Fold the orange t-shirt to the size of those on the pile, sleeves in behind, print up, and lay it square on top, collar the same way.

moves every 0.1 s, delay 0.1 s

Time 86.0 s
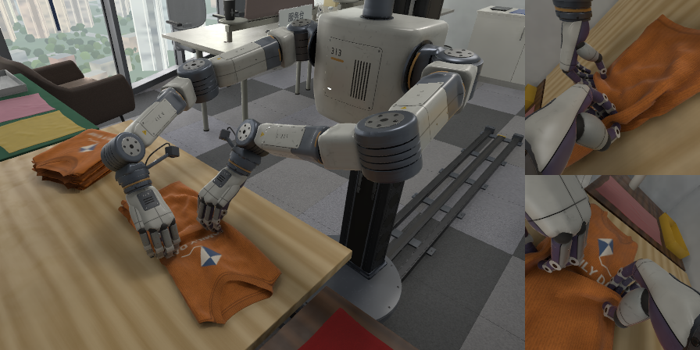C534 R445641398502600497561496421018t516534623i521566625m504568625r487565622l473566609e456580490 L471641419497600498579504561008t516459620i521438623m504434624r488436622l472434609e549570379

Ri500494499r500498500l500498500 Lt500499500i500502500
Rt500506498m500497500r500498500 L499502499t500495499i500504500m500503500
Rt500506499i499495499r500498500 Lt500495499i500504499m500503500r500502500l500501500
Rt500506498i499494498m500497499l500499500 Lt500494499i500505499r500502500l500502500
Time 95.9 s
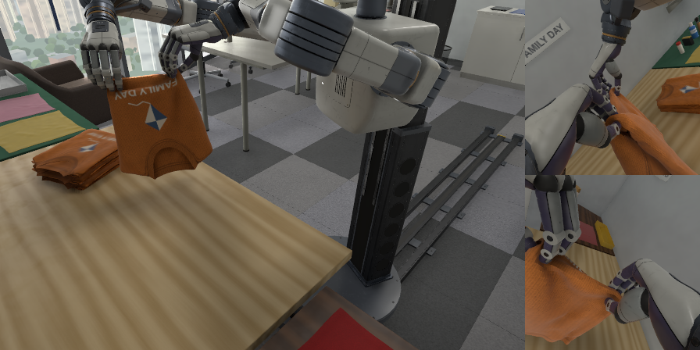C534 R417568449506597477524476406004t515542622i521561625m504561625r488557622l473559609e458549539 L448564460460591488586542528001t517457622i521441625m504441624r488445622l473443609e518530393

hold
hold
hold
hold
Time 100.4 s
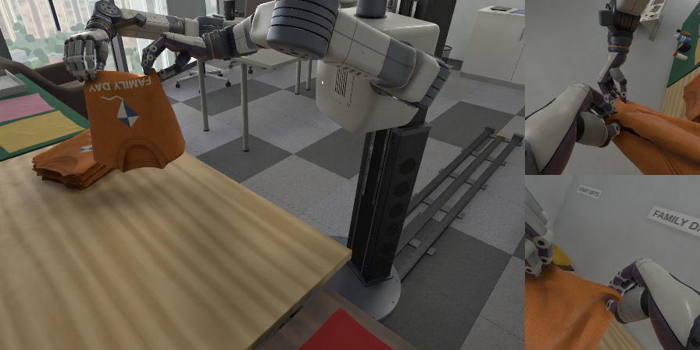C534 R402566458510578438490439421004t515542622i521561625m504561625r488557622l473559609e458564555 L435566461435562457575561475001t517457622i521440625m504441625r488445622l473443609e514527401

R494500504496503498500 L495501501494503502500
R495500503496503498500 L496501501495502502500
R496500502497502499500 L497502501496502502500
R498500501498501499500 L498501500
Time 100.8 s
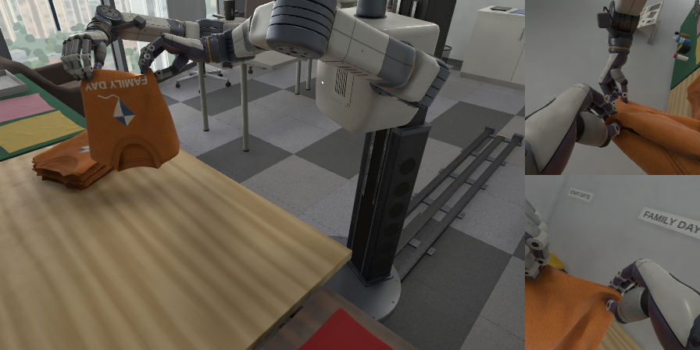C534 R399566459509574434485435425004t514542622i521561625m504561625r488557622l473559609e458566557 L433567462431557454572561467001t517457622i521440625m504441625r488445622l473444609e514527402

hold
hold
hold
hold
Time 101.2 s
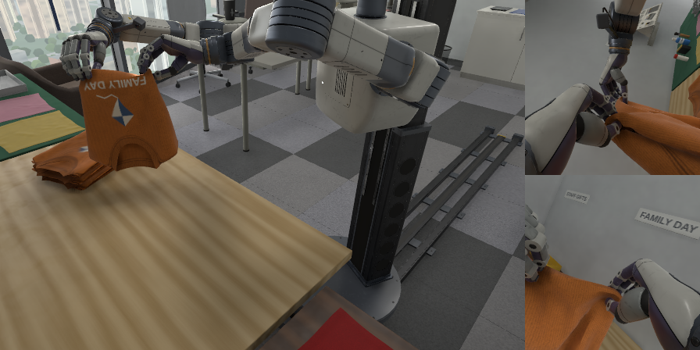C534 R399566459509573432484434426004t514542622i521561625m504561625r488557622l473559609e458567557 L432567462430555454571561465001t517457622i521440625m504441625r488445622l473444609e514527402

hold
L500499500
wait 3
B500500502
B500500511
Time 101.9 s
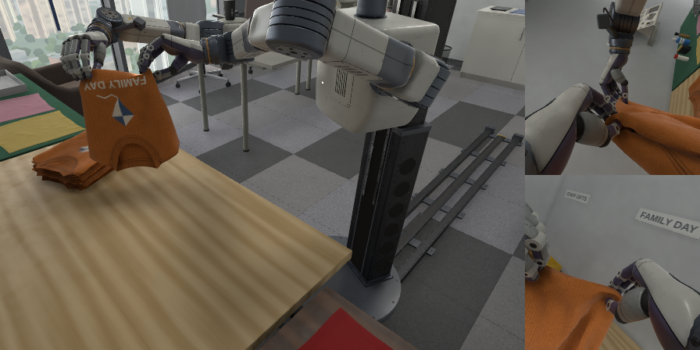C534 R399566459509573433484434426004t514542622i521561625m504561625r488557622l473559609e458567557 L432567462430555454571561465001t517457622i521440625m504441625r488445622l473444609e514527402

L501500500 B500500524
Le501497502 B500500539
B500500552
B500500563
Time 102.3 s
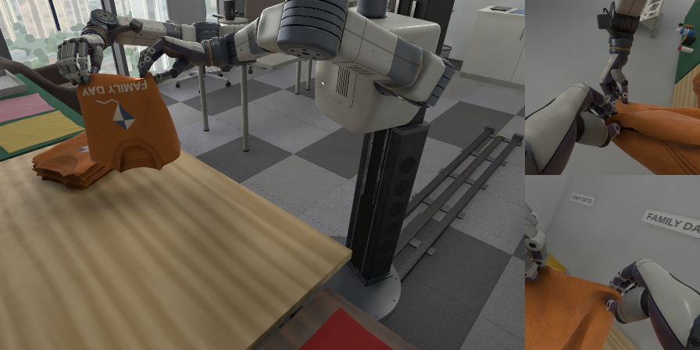C534 R401566449513573433489434426004t514542622i521561625m504561625r488557622l473559609e455567550 L435567453433555450573561470001t517457622i521440625m504441625r488445622l473444609e520527398

B500500570
B500500575
B500500576
B500500573
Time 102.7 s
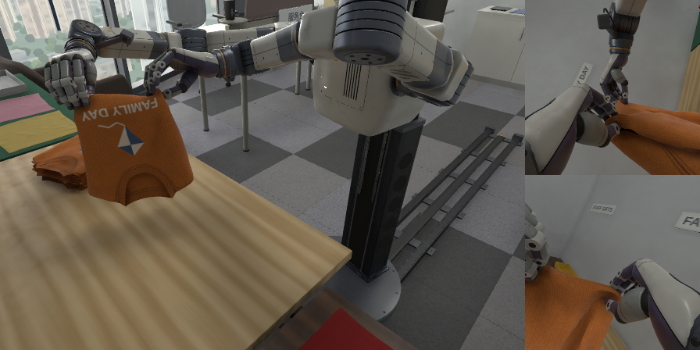C534 R412566419525573437501434425004t515542622i521561625m504561625r488557622l473559609e447567524 L444567429443555439577561483001t517457622i521440625m504441625r488445622l473444609e541526389

B500500569
B500500562
B500500551
B500500539
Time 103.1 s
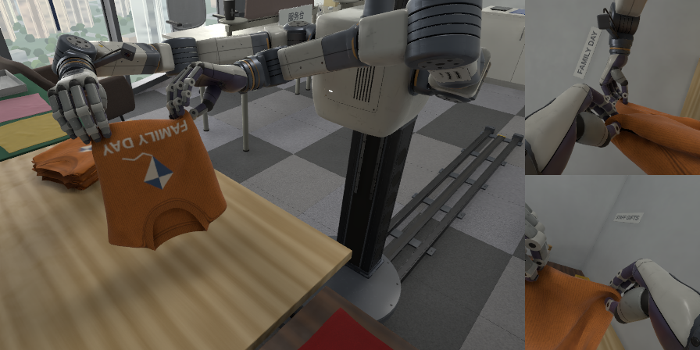C534 R435566382539573444519434427004t515542622i521561625m504561625r488557622l473559609e444567496 L464567400458555428579561501001t517457622i521440625m504441625r488445622l473444609e564526384

R499500501499501500500 B500500525
B500500511
Li500509497
R499499502500500500500
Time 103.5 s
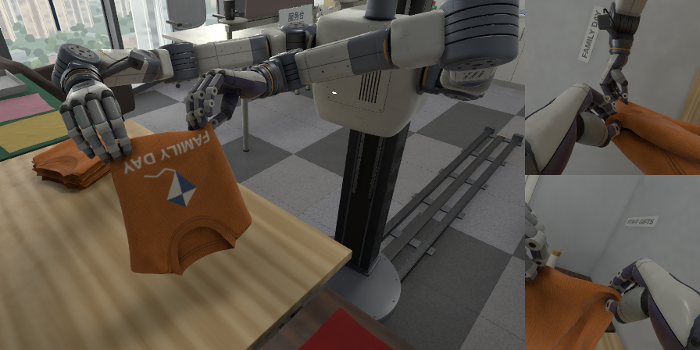C534 R445566371543573447525434429004t516542622i521561625m504561625r488557622l473559609e445567486 L473567391464555424579561508001t516457622i521440625m504441625r488445622l473444609e573526383

Lt500491496
R500500500
hold
hold
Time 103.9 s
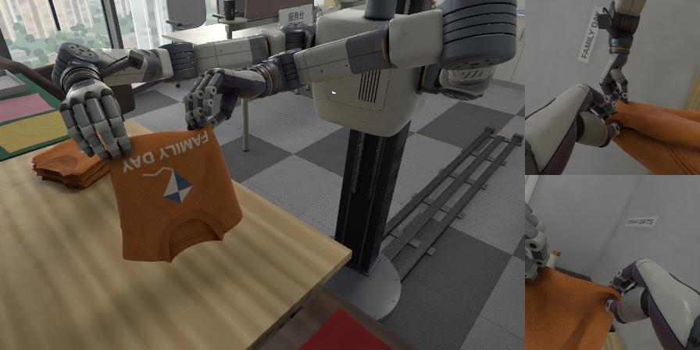C534 R445566372543573447524434429004t516542622i521561625m504561625r488557622l473559609e444567486 L472567391464555424579561507001t517457622i522440625m504441625r488445622l473444609e573526383

hold
hold
hold
hold
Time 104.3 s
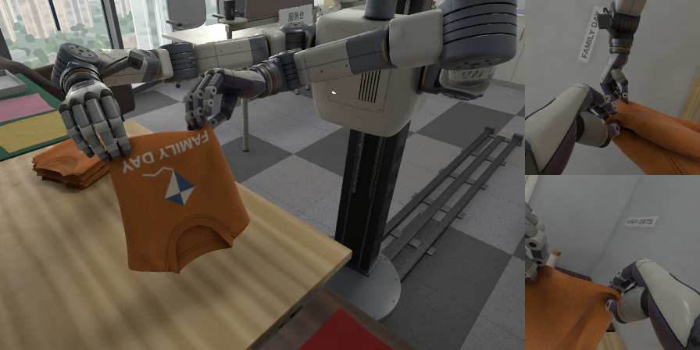C534 R445566372543573447524434429004t516542622i521561625m504561625r488557622l473559609e444567486 L472567391464555424579561507001t517457622i522441625m504441625r488445622l473444609e573526383

hold
hold
hold
hold
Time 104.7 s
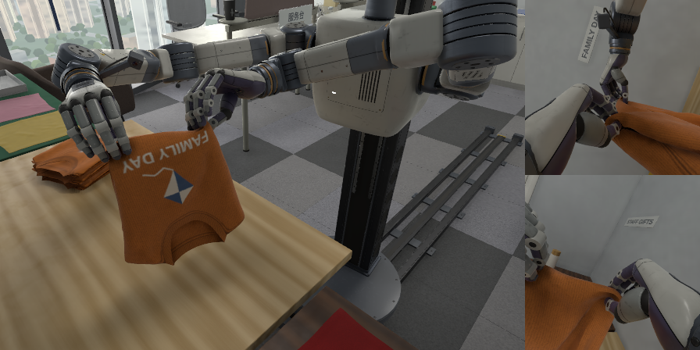C534 R445566372543573447524434429004t516542622i521561625m504561625r488557622l473559609e444567486 L472567391464555424579561507001t517457622i522441625m504441625r488445622l473444609e573526383

hold
hold
hold
hold
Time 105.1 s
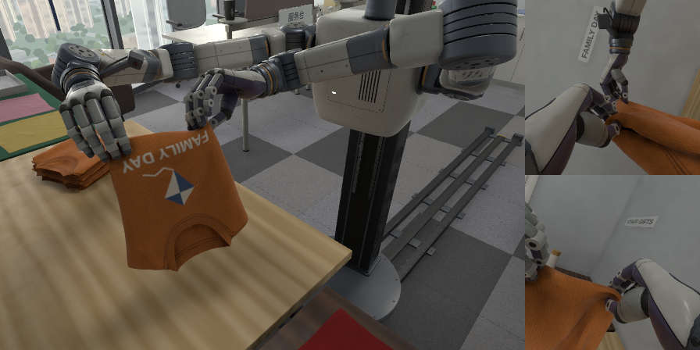C534 R445566372543573447524434429004t516542622i521561625m504561625r488557622l473559609e444567486 L472567391464555424579561507001t517457622i522441625m504441625r488445622l473444609e573526383

hold
hold
hold
hold
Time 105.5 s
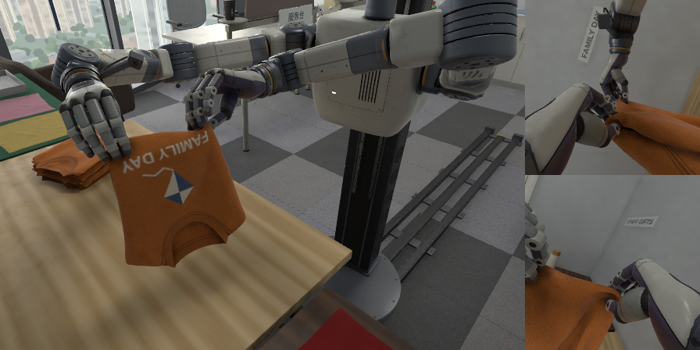C534 R445566372543573447524434429004t516542622i521561625m504561625r488557622l473559609e444567486 L472567391464555424579561507001t517457622i522441625m504441625r488445622l473444609e573526383

hold
hold
hold
hold
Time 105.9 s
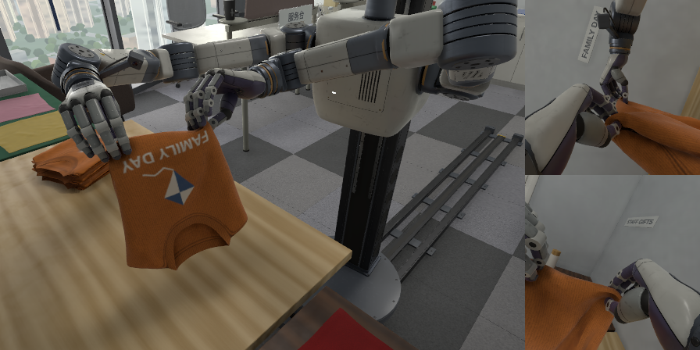C534 R445566372543573447524434429004t516542622i521561625m504561625r488557622l473559609e444567486 L472567391464555424579561507001t517457622i522441625m504441625r488445622l473444609e573526383

hold
hold
hold
R514504490500500501500 L514504490501500500500
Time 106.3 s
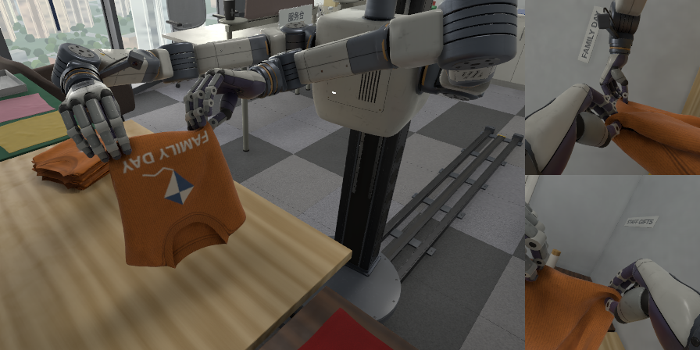C534 R445566372543573447524434429004t516542622i521561625m504561625r488557622l473559609e444567486 L472567391464555424579561507001t517457622i522441625m504441625r488445622l473444609e573526383

R529507480501499502500 L528507480502499500500
R538510474501498503500 L536510474e536503482
R537509474501499503500 L535510475502499500500e534502485
R531510479501499503500 L529510480502499499500e531503488
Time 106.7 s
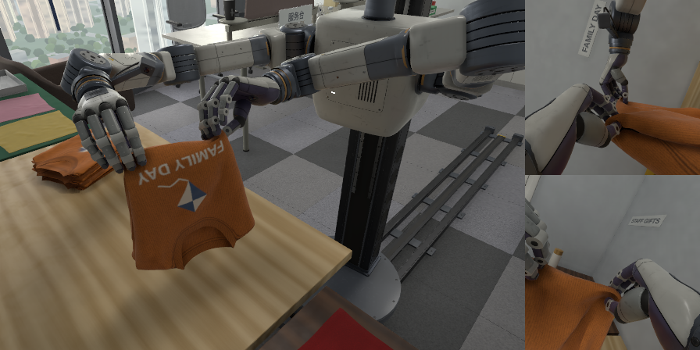C534 R453569365542575448527435429004t516542622i521561625m504561625r488557622l473559609e446567482 L480569385465556425579561509001t517457622i522441625m504441625r488445622l473444609e581528378

R527509483501499503500 L526510483503499499500e529505489
R525510484501499503500 L523510485
R524509485500499503500 L522509485502499500500
R521510487500499503500 L521511487502498499500
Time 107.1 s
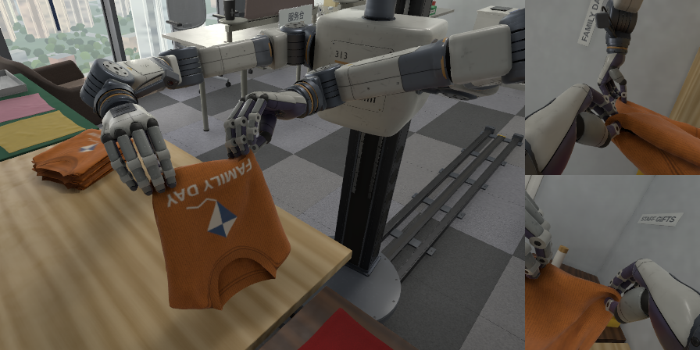C534 R464573358539577450530438428004t516542622i521561625m504561625r488557622l473559609e449567476 L491573378466559426579560511001t517457622i522441625m504441625r488445622l473444609e593529373

R518510490501499503500 L518510490503498499500m501503499
R514510492501499502500 L514510493
R514510494501499502500 L512510494502499500500e512504497
R511511495501499503500 L510511495502499500500
